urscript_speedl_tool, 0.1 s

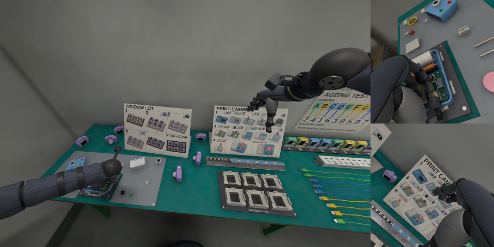R 261 270 348, 0 100 0, -11 0 99, 96, tips 15 -12 123, 21 106 124, 4 106 125, -13 107 122, -28 104 102. L -395 636 292, -1 99 13, 100 1 2, 1, tips 18 -34 106, 19 -55 107, 6 -45 63, -10 -43 56, -22 -41 51. Base. Camera 657, 0 65 76, 100 0 0

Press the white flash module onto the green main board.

speedl(in_tool([0.000, 0.000, 0.000, 0.00, 0.00, 0.00]), a=5) # right
rq_move(0) # right
set_thumb([0.000, 0.000, 0.000]) # right
set_index([0.000, 0.000, 0.000]) # right
set_middle([0.000, 0.000, 0.000]) # right
set_ring([0.000, 0.000, 0.000]) # right
set_little([0.000, 0.000, 0.000]) # right
speedl(in_tool([-0.002, 0.000, 0.019, 0.00, 0.00, 0.00]), a=5) # left
rq_move(255) # left
set_thumb([0.000, 0.000, 0.000]) # left
set_index([0.000, 0.000, 0.000]) # left
set_middle([0.000, 0.000, 0.000]) # left
set_ring([0.000, 0.000, 0.000]) # left
set_little([0.000, 0.000, 0.000]) # left
set_base([0.000, 0.000, 0.00])
